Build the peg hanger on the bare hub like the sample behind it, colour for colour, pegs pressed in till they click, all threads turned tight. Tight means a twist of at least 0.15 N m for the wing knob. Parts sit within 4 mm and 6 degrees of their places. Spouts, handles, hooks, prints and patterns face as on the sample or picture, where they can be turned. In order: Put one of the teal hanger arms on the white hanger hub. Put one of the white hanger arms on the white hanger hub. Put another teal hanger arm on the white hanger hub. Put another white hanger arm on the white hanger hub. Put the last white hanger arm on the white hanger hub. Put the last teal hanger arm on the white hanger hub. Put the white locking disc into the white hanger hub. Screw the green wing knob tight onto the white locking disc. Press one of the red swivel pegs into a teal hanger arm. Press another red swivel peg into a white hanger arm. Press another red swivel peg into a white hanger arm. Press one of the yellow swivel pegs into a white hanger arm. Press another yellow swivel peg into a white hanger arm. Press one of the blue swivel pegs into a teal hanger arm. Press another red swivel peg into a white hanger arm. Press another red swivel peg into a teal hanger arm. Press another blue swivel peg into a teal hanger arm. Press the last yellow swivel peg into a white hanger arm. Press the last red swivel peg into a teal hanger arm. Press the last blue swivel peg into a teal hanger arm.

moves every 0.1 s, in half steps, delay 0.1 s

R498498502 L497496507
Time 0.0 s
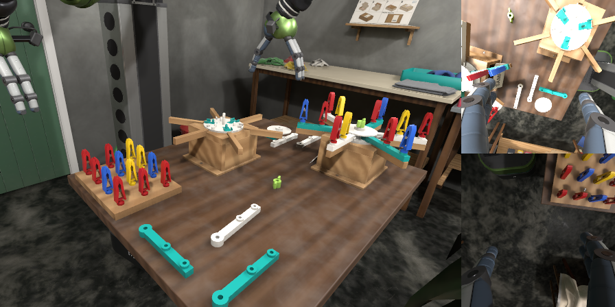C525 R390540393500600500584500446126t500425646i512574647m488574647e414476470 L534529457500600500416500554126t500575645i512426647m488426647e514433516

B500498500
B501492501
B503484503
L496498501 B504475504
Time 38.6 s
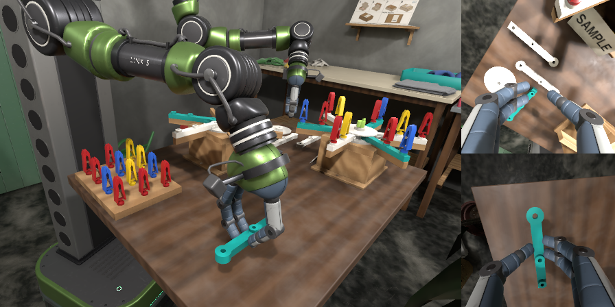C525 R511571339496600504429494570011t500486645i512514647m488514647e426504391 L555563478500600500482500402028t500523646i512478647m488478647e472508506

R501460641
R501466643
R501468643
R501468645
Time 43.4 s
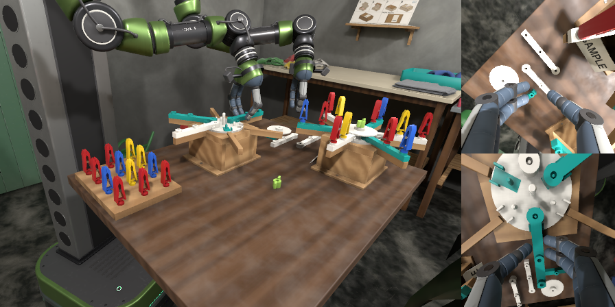C525 R514560454495600504430494571020t500481645i512518647m488518647e425505428 L560558480499600501502501400028t500523646i512478647m488478647e474507506

R497460495 L543452511504450499500
R492440475498498500500 L543452511504450499500
R488432447 L543456511504450499500
R483446414498496498500 L543460509502450500500
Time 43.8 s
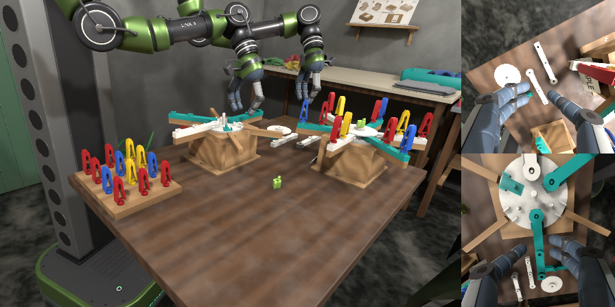C525 R514554452495600504430494571035t500473645i512526647m488525647e425505428 L567551482499600503528503404028t500523646i512478647m488478647e477506506

R479472386 L543468509502450500500
R477498368498494498500 L543482511502450502500
R476512362497494497500 L543500511504450501500
R476520362497494497500 L541534511504454501500
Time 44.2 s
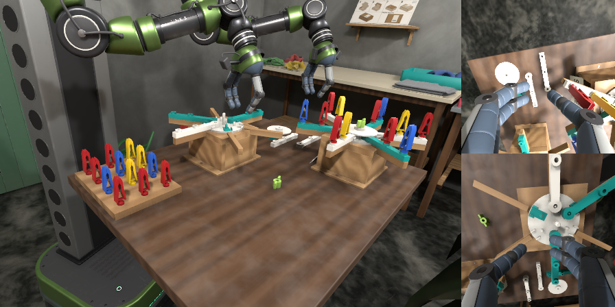C525 R511550435496600503428495569036t500473645i512526647m488526647e420508422 L574547483497600503553504415028t500523646i512478647m488478647e481504505

R476524362497494497500 L535570509502458502500
R475526360497494497500 L526602507502468500500
R475526360497494497500 L515622505
R475526360 L507630503502490498500
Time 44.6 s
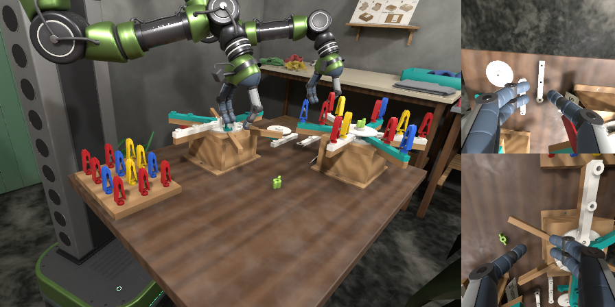C525 R508553414497600502426497567036t500473645i512526647m488526647e412511415 L580558485495600504570506428028t500523646i512478647m488478647e484503505

R476528362497494497500 L500626502
R476532364 L498604500
R477542368497494497500 L496578501
R480556382 L496546499
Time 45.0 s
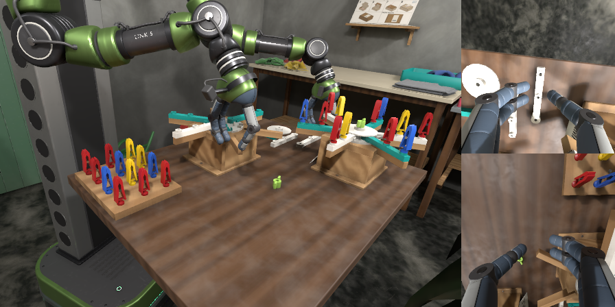C525 R505558393499600501424498565036t500473645i512526647m488526647e407512410 L581576485495600504572506430028t500523646i512478647m488478647e486502504

R482570401497496497500
R485570434
R489560461 L498500500
R494538483
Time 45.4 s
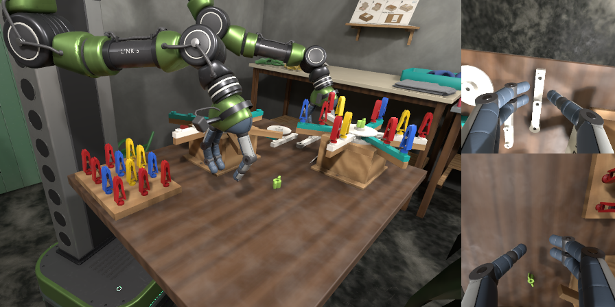C525 R502568378500600501423499563036t500473645i512526647m488526647e404512408 L580581485496600504572506430028t500523646i512478647m488478647e487501504

hold
hold
hold
R498500500
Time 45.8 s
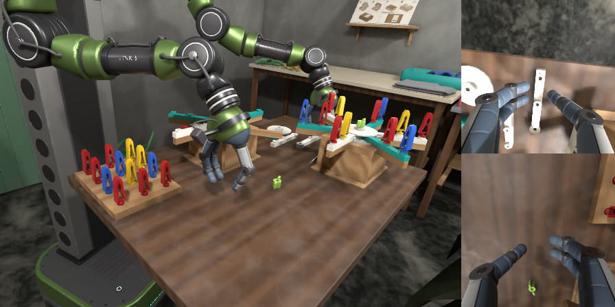C525 R502572377500600500423500563036t500473645i512526647m488526647e404512408 L580581485496600504572506430028t500523646i512478647m488478647e487501504

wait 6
L498510500
L498520500500498500500
L500528500
L500526498
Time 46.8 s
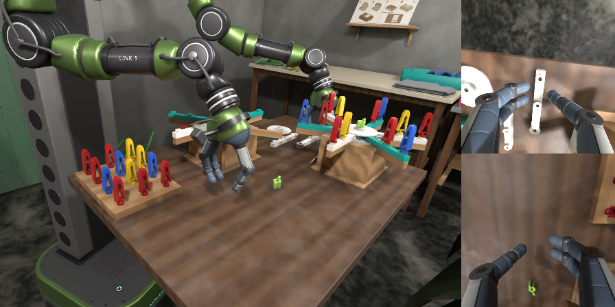C525 R502572377500600500423500563036t500473645i512526647m488526647e404512408 L580582485496600504572506431028t500523646i512478647m488478647e487501504

L500518498
hold
R498500500
hold
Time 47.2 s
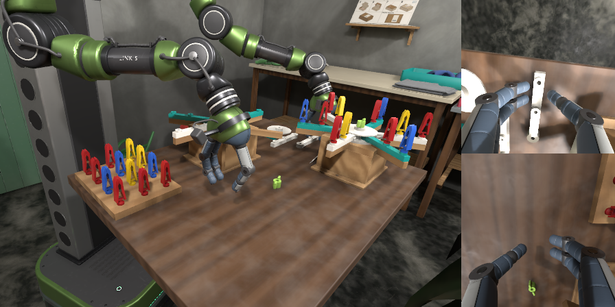C525 R502572377500600500423500563036t500473645i512526647m488526647e404512408 L581586485496600504572506431028t500523646i512478647m488478647e489500504

hold
Lt500495500i500505500m500505500
L498500500
Lt500495500i500505500m500505500
R498498500 L498500500t500495500i500505500m500505500
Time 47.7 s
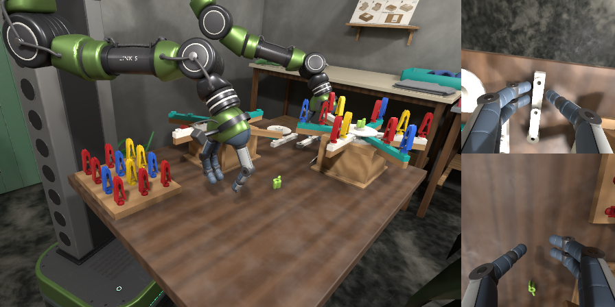C525 R502572377500600500423500563036t500473645i512526647m488526647e404512408 L581586485496600504572506431021t500520646i512481647m488481647e489500504

Lt500495500i500505500m500505500
Lt500495500i500505500m500505500
Lt500499499i500501499m500501499
Lt500495497i500504498m500504498
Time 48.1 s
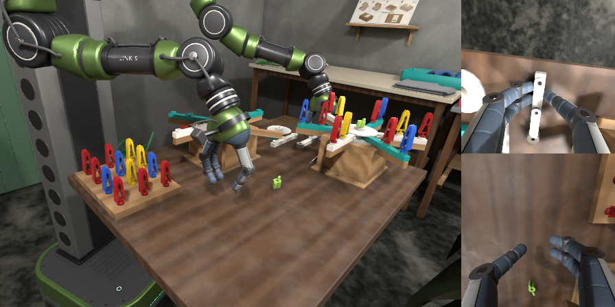C525 R502572377500600500423500563036t500473645i512526647m488526647e404512408 L581586485496600504572506431013t500516646i512486647m488486647e489500504

Lt500491496i500507497m500507497
L498494500t500488496i500508497m500509497
L498476500t500489496i500508497
L498450500
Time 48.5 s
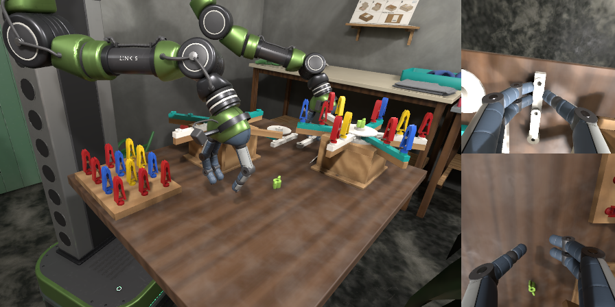C525 R502572377500600500423500563036t500473645i512526647m488526647e404512408 L581586485496600504572506431011t500514645i512486646m488486647e489500504

L498414500
L498382500
L498358498
L496346499
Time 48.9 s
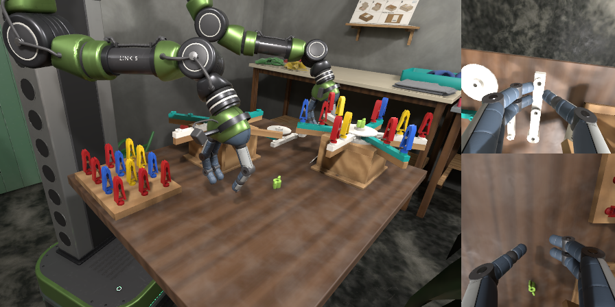C525 R502572377500600500423500563036t500473645i512526647m488526647e404512408 L581573485496600504572506431011t500514645i512486646m488486647e486502504

L493342495500502500500
L485344489500508502500
L469352472500518502500
L453366453500528502500
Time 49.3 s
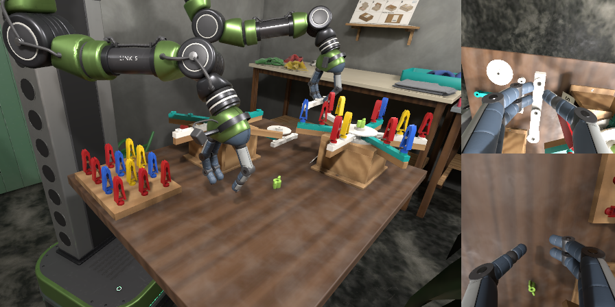C525 R502572377500600500423500563036t500473645i512526647m488526647e404512408 L580550484496600504571505430011t500514645i512486646m488486647e484503504

L434392433500538502500
L422420417500546502500
L414448408500552500500
L412470407500554500500
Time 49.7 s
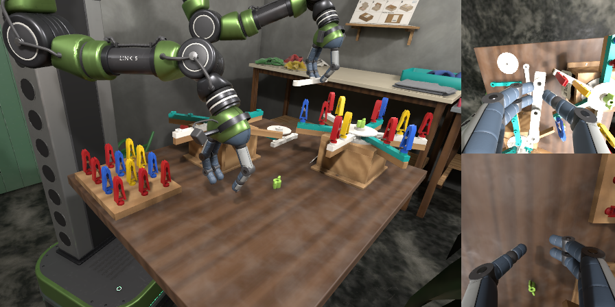C525 R502572377500600500423500563036t500473645i512526647m488526647e404512408 L571533474497600505556506417011t500514645i512486646m488486647e482503502

L409488405498554500500
L409498405498554502500
L409504405498554502500
L409510405500554502500
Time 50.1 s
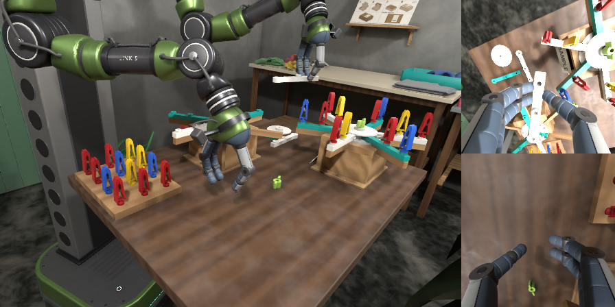C525 R502572377500600500423500563036t500473645i512526647m488526647e404512408 L557531459499600506529506405011t500514645i512486646m488486647e477506498

L409514405500554500500
L409522405498554500500
L410536407498554502500
L415554410498552502500
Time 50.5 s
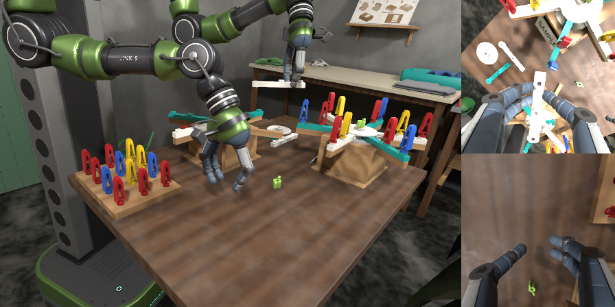C525 R502572377500600500423500563036t500473645i512526647m488526647e404512408 L543534444500600506501506400011t500514645i512486646m488486647e471507495

L425580422500546502500
L440596440500536500500
L461594462498524500500
L477578479
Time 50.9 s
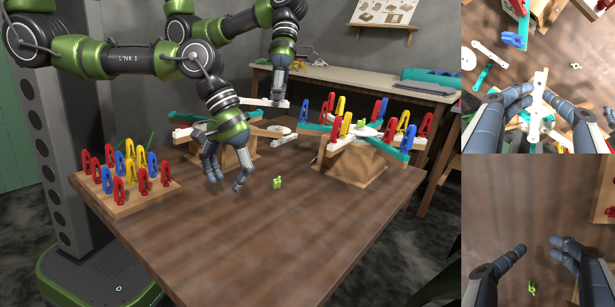C525 R502572377500600500423500563036t500473645i512526647m488526647e404512408 L533546433501600506477507403011t500514645i512486646m488486647e466508493

L488550492
hold
hold
hold
